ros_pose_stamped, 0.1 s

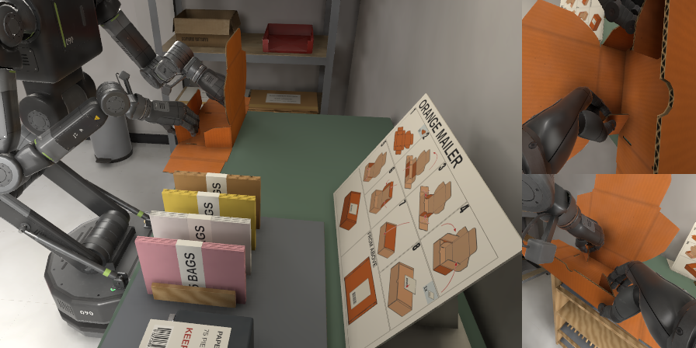R 376 -80 864, 17 45 -88, 93 22 29, 38, tips 15 21 124, 21 73 125, 4 74 125, -12 73 122, -28 75 110. L 493 66 864, 46 37 -81, -72 68 -10, 0, tips 15 -40 122, 17 -51 123, 7 -45 62, -10 -43 56, -22 -41 51. Base. Camera 699 -1024 1370, -8 82 -56, 99 11 1
right_pose: {position: {x: 0.3757, y: -0.0797, z: 0.8644}, orientation: {x: -0.578, y: -0.778, z: -0.237, w: 0.069}}
right_gripper: {position: 0.0378}
right_thumb: {thumb_x: 0.0149, thumb_y: 0.0208, thumb_z: 0.1242}
right_index: {index_x: 0.0212, index_y: 0.0734, index_z: 0.1250}
right_middle: {middle_x: 0.0042, middle_y: 0.0738, middle_z: 0.1248}
right_ring: {ring_x: -0.0124, ring_y: 0.0734, ring_z: 0.1221}
right_little: {little_x: -0.0277, little_y: 0.0753, little_z: 0.1095}
left_pose: {position: {x: 0.4934, y: 0.0662, z: 0.8644}, orientation: {x: -0.389, y: 0.867, z: 0.079, w: 0.302}}
left_gripper: {position: 0.0000}
left_thumb: {thumb_x: 0.0154, thumb_y: -0.0398, thumb_z: 0.1223}
left_index: {index_x: 0.0171, index_y: -0.0512, index_z: 0.1226}
left_middle: {middle_x: 0.0069, middle_y: -0.0450, middle_z: 0.0625}
left_ring: {ring_x: -0.0103, ring_y: -0.0432, ring_z: 0.0559}
left_little: {little_x: -0.0220, little_y: -0.0414, little_z: 0.0512}
base: {forward: 0.0000, left: 0.0000, turn_left: 0.000}

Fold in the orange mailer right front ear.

right_pose: {position: {x: 0.3747, y: -0.0753, z: 0.8649}, orientation: {x: -0.518, y: -0.824, z: -0.222, w: 0.066}}
right_gripper: {position: 0.0002}
right_thumb: {thumb_x: 0.0179, thumb_y: 0.0518, thumb_z: 0.1142}
right_index: {index_x: 0.0202, index_y: 0.0574, index_z: 0.1211}
right_middle: {middle_x: 0.0042, middle_y: 0.0658, middle_z: 0.1228}
right_ring: {ring_x: -0.0124, ring_y: 0.0697, ring_z: 0.1221}
right_little: {little_x: -0.0277, little_y: 0.0722, little_z: 0.1095}
left_pose: {position: {x: 0.4917, y: 0.0656, z: 0.8543}, orientation: {x: -0.387, y: 0.870, z: 0.083, w: 0.293}}
left_thumb: {thumb_x: 0.0227, thumb_y: -0.0638, thumb_z: 0.1113}
left_index: {index_x: 0.0239, index_y: -0.0205, index_z: 0.1008}
left_middle: {middle_x: 0.0068, middle_y: -0.0448, middle_z: 0.0632}
left_ring: {ring_x: -0.0107, ring_y: -0.0428, ring_z: 0.0553}
left_little: {little_x: -0.0216, little_y: -0.0414, little_z: 0.0513}
base: {forward: 0.0000, left: -0.0002, turn_left: 0.000}
